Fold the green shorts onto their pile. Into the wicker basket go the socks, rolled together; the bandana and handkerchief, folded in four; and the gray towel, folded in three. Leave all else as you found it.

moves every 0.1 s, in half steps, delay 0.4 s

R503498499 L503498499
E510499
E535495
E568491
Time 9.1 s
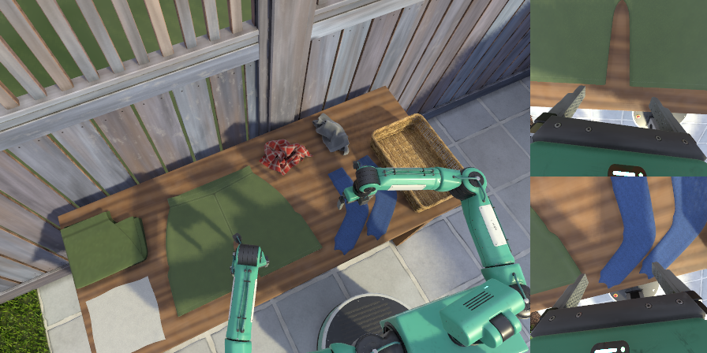C564 R586838385500600501594499533110e679797387 L488852321500600501594500533110e485811228

E599486
E616484
E614484
E593487
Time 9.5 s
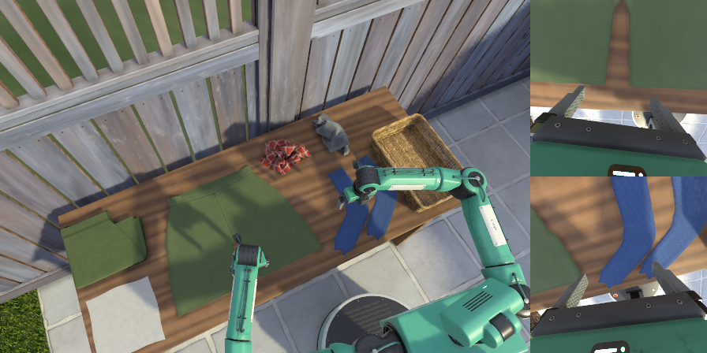C564 R586838385501600501594499533110e679797387 L488852321500600501594499533110e485811228

E559492
hold
hold
hold
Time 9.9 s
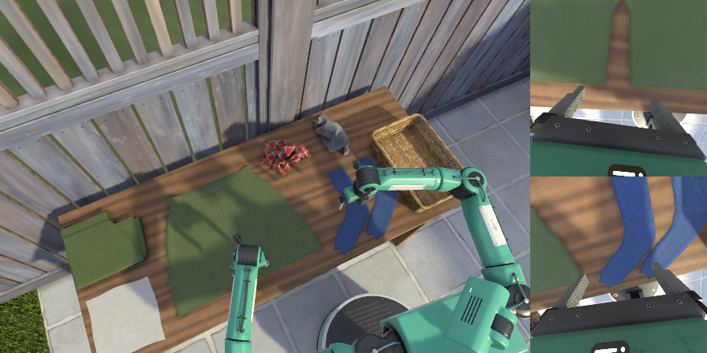C564 R586838385501600501594499533110e679797387 L488852321500600501594499533110e485811228

hold
hold
hold
L502496499
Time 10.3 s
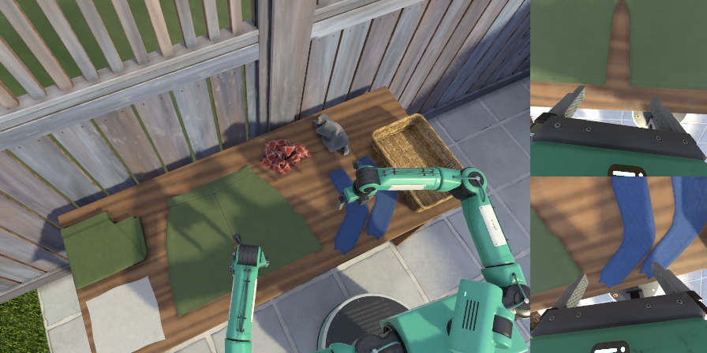C564 R586838385501600501594499533110e679797387 L488852321500600501594499533110e485811228

R504490499e497494499 L502488499e499492503
R504476499e497480499 L504476499e499480503
R503462497e496468500 L503462497e500470504
R501450497e496460500 L503450497e500462504
R502448499e496456500 L502448499e498456505
R502450499e497454499 L503450501e498454505
R504456499e497456499 L502454499e500456504
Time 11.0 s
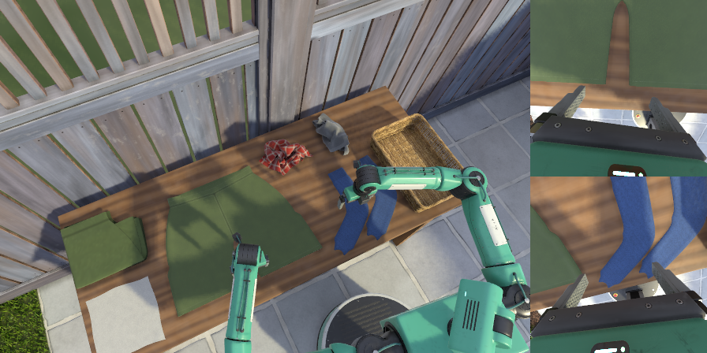C564 R586835385501600501594499533110e679793387 L488849321500600501594499533110e485807228

R504458499e497460499 L502456499e500460504
R504462499e496466500 L502460499e500464504
R502460499e496466500 L504462499e500464504
R502460499e496464500 L504460499e499462503
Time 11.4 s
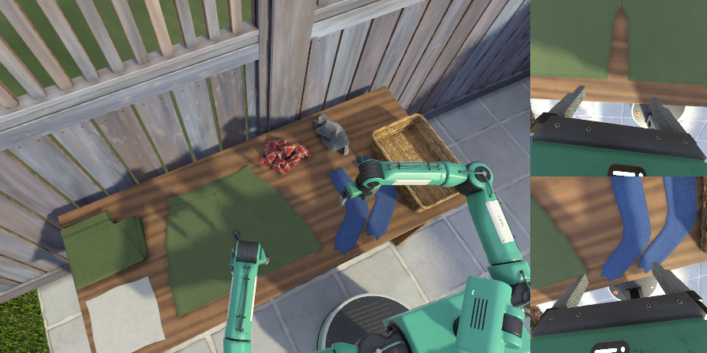C564 R586824385501600501594499533110e679783387 L488839321500600501594499533110e485797229

R502458499e496462500 L504458499e499460503
R504458499e497460499 L502456499e500458504
R504464499e497464499 L502462499e499462503
R504476499e498472501 L502474499e499468503
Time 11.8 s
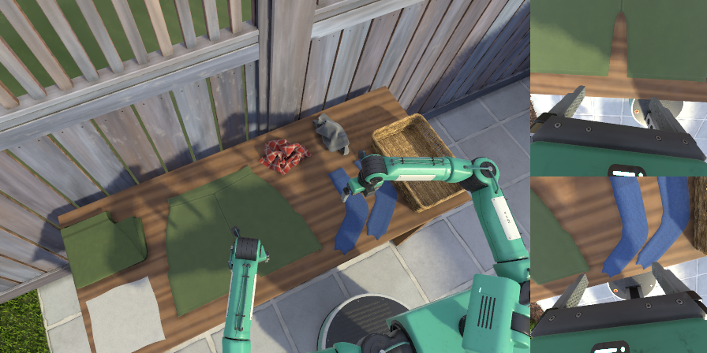C564 R586816385501600501594499533110e679775387 L488831321500600501594499533110e485789229

hold
hold
hold
hold
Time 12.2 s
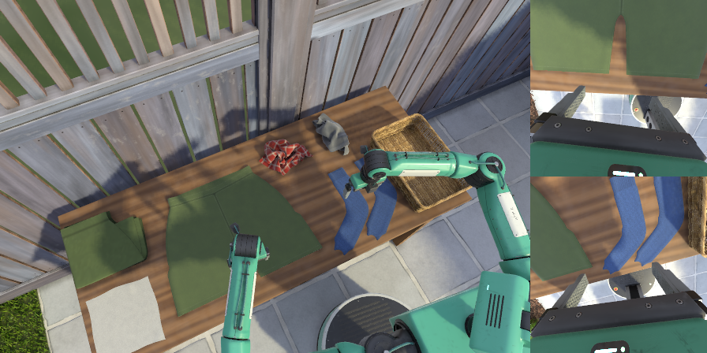C564 R586808385501600501594499533110e679767387 L488823321500600501594499533110e485781229

hold
B500501500
B501506499
B503514497
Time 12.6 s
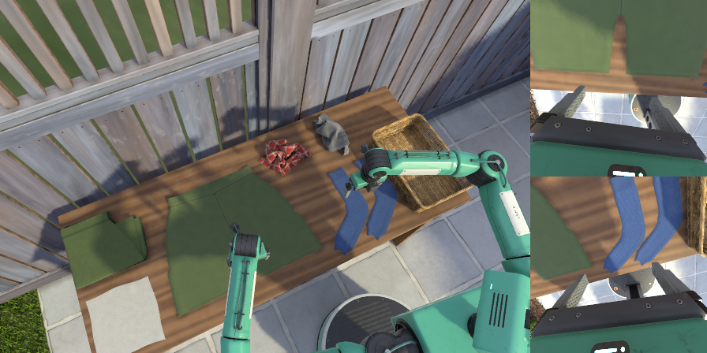C564 R586808385501600501594499533110e679767387 L488822321500600501594499533110e485781228

B504523495
B505531493
L498500496 B507539492
B509545491
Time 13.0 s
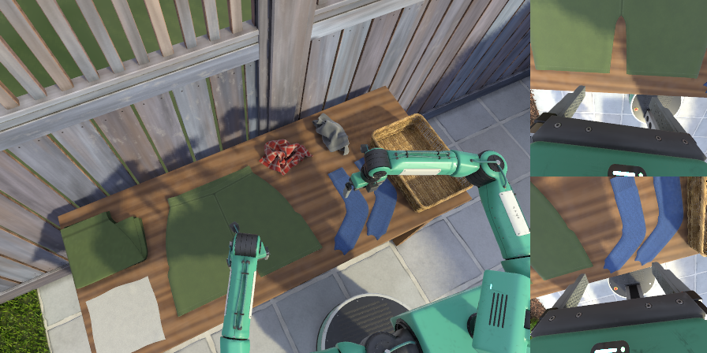C564 R585808385500600501594500533110e677767387 L486822322500600501595500532110e482781229

B510552489
B510557488
B511562487
B512564487
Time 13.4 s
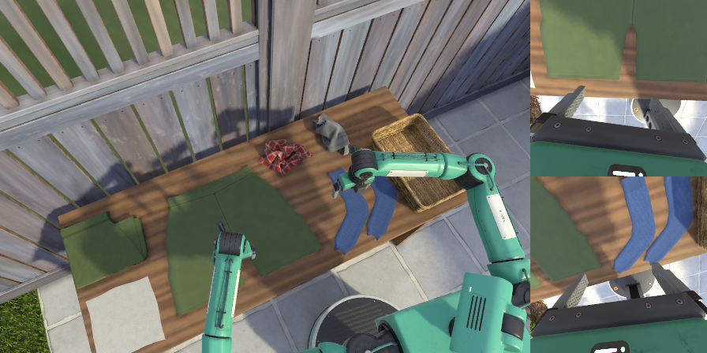C564 R572808384500600501595499531110e664767384 L471822322500600501595500530110e466781230

B512567486
B512568486
B512568486
B513568486
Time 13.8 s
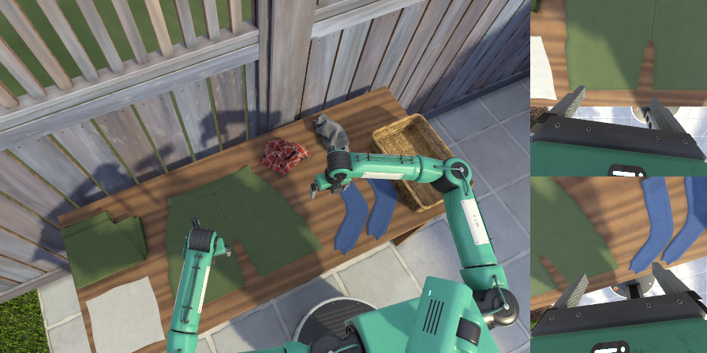C564 R551808383501600501596499527110e644767379 L448822325500600501596499527110e440781233

B512565486
B512562487
B510557488
B510552489
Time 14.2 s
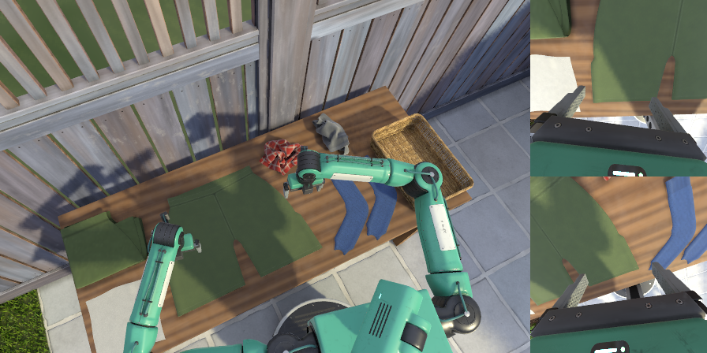C564 R530808382501600501597499524110e626767376 L426822329500600501597499523110e417781236

B508547490
B507539492
R503498498 B506532493
B505524495
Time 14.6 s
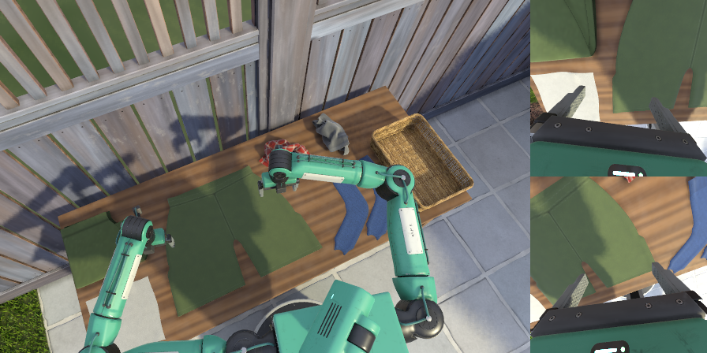C564 R509808383501600501598499520110e604767373 L403822333501600501598499519110e390781241

B503516497
B501507499
hold
hold
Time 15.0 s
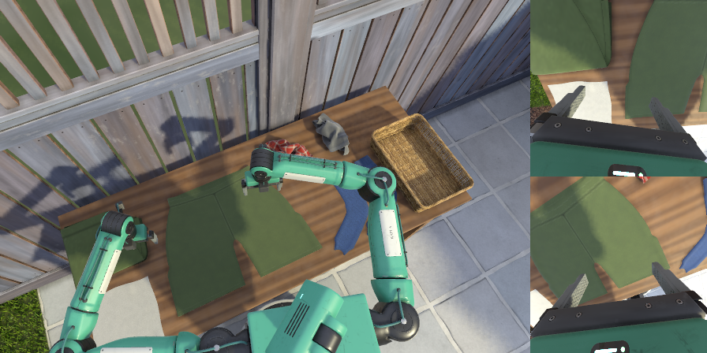C564 R495808384501600501598499517110e588767371 L388822337501600501599499517110e370781246

hold
hold
L499500498 E499500
E486505
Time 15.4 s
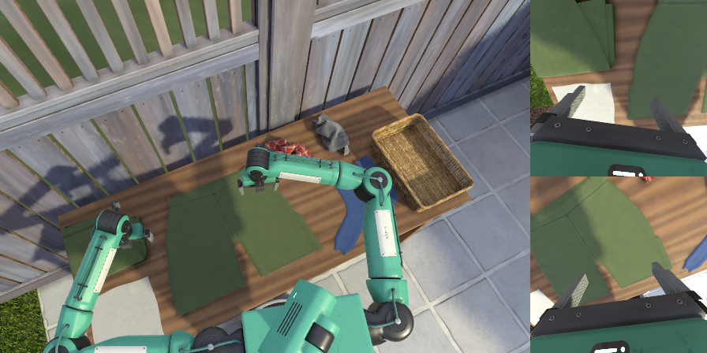C564 R495808384501600501599499517110e587767371 L387822337500600501599500517110e368781246

E459514
E428524
E410530
E413529
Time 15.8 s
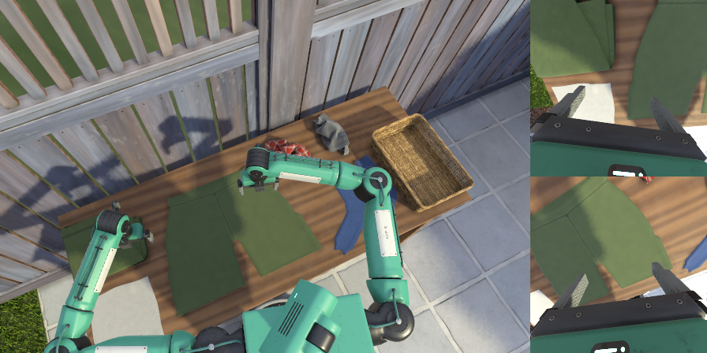C564 R494808384501600501599499517110e586767371 L386822337501600501599499517110e368781246

E438521
hold
R504498498
hold
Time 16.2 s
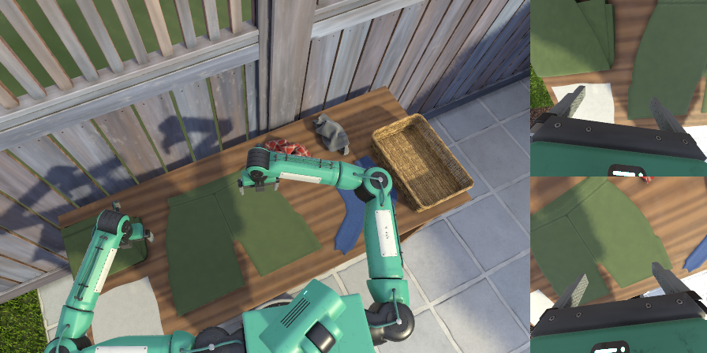C564 R494808384501600501599499517110e586767371 L386822337500600501599499517110e368781246

hold
hold
hold
hold
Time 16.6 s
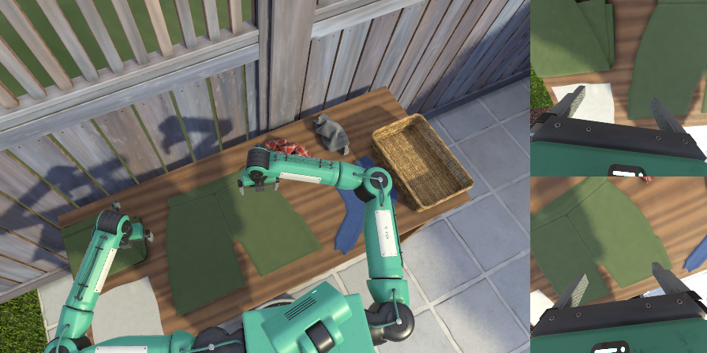C564 R494808384501600501599499517110e586767371 L386822337500600501599499517110e368781246

B499504500
B496513500
B492526500
B489537500
B486546500
B484553500
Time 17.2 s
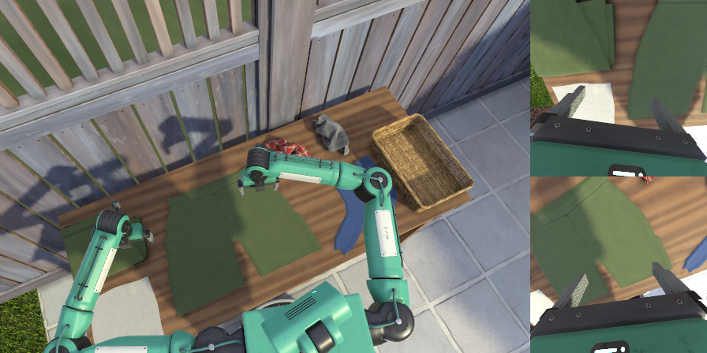C564 R493808383500600500599500517110e584767370 L385822336500600500599500517110e366781245

B482559499
B482562499
B481564500
B482561500
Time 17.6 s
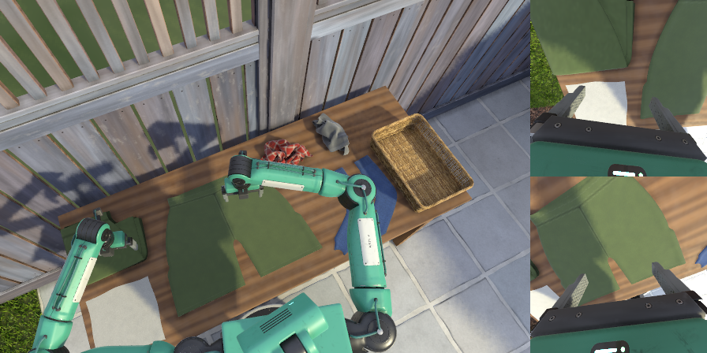C564 R478808375501600501598499517110e572767364 L370822329500600501599500517110e355781239

B483558500
B485552500
B487545500
B489534500
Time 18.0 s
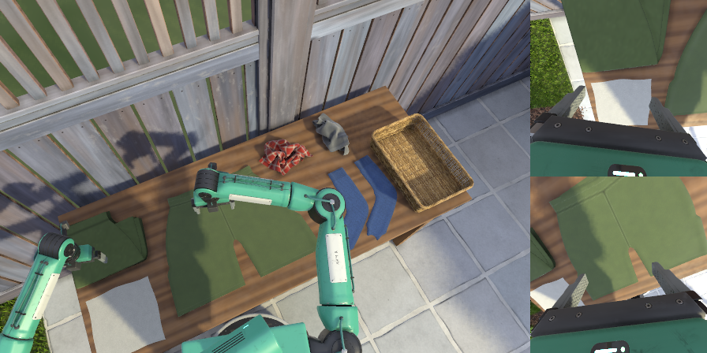C564 R453808363501600501599499517110e548767352 L345822317501600501599499517110e330781227

B492524500
B496513500
hold
hold
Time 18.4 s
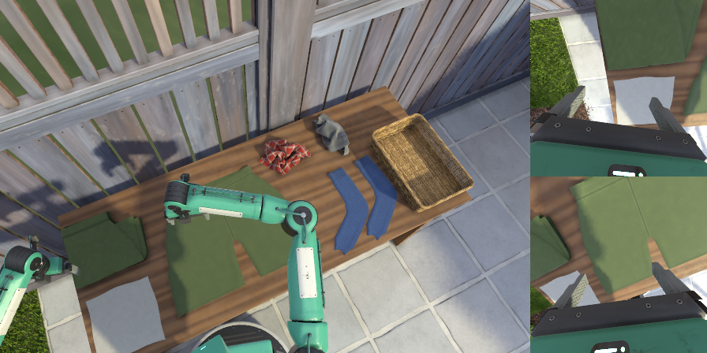C564 R432808353501600501599499517110e525767340 L324823306501600501599499517110e306781216

hold
hold
hold
hold
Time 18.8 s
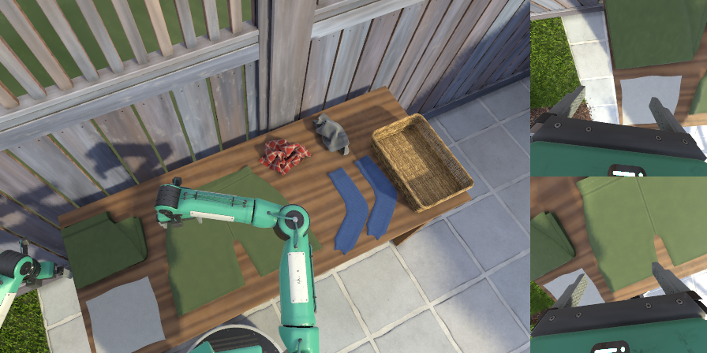C564 R430808352501600501599499517110e522767338 L322822305500600501599500517110e303781214

hold
hold
R503504492 L510502506
R500510486500498500494 L518508516502498501494
